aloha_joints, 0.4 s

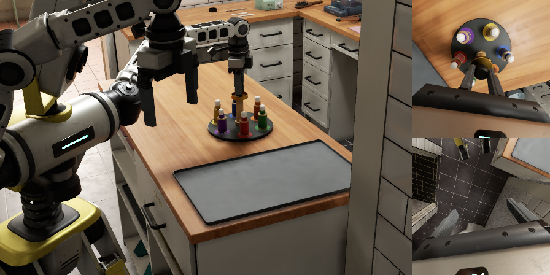R joints 152 -6 -131 51 -18 106 -138, 404 4 432, 0 0 -100, 0 100 0, 110. L joints 63 119 -78 52 107 -89 -43, 36 762 144, 0 0 -100, -39 92 0, 28. Torso joints 387. Base. Camera 1071 -747 848, -56 71 -43, 80 60 -5
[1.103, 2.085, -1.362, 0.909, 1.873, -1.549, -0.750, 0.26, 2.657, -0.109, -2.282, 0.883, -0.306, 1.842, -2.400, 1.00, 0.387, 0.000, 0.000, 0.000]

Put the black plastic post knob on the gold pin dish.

[1.140, 2.079, -1.356, 0.906, 1.837, -1.568, -1.612, 0.01, 2.656, -0.112, -2.282, 0.876, -0.306, 1.846, -2.400, 1.00, 0.386, 0.000, 0.000, 0.000]
